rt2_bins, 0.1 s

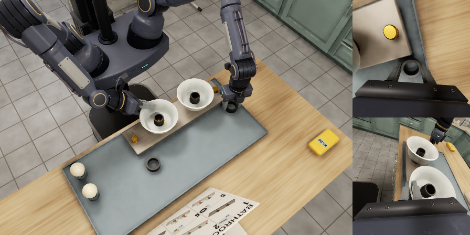R 418 -61 97, 25 76 -60, 93 -1 38, 7. L 570 225 32, 0 0 -100, 37 93 0, 51. Base. Camera 948 -348 1006, -41 31 -86, 59 80 1

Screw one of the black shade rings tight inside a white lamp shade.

0 128 128 128 130 127 128 195 128 128 128 128 128 128 155 128 128 128
